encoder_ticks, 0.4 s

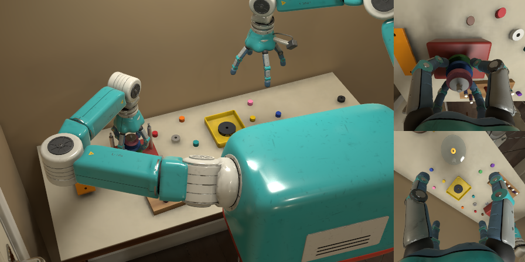R joints 143 24 -119 80 -27 71 146, 419 11 306, 0 0 -100, 0 100 0, 126, tips 0 -73 123, 72 0 123, 0 72 123, -72 0 123. L joints 54 81 -52 112 -90 87 3, 415 386 105, 0 0 -100, 76 -65 0, 55, tips 0 35 123, 34 0 123, 0 -34 123, -34 0 123. Torso joints 408. Base. Camera -665 475 1230, 68 -18 -71, -26 -97 0
3677,2326,699,2957,1739,2860,3705,126,0,-73,123,72,0,123,0,72,123,-72,0,123,2666,2969,1460,3320,1018,3040,2078,55,0,35,123,34,0,123,0,-34,123,-34,0,123,408,0,0,2048

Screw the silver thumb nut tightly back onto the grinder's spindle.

3677,2326,699,2957,1739,2860,3705,126,0,-73,123,72,0,123,0,72,123,-72,0,123,2678,2976,1468,3321,1033,3055,2077,57,0,36,123,36,0,123,0,-35,123,-35,0,123,408,0,0,2048
